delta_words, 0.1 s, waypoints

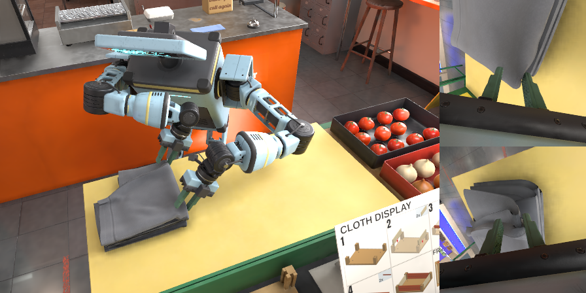R -229 806 901, -51 84 -20, 78 54 30, 34. L -140 813 692, -58 78 -23, 73 63 27, 34. Base. Camera 1702, -2 64 77, 100 3 0

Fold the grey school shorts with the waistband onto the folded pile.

R right 10 up 20 away 4 tipaway 0 open 6 L right 13 up 18 away 4 tipleft 1 open 6 B500500500
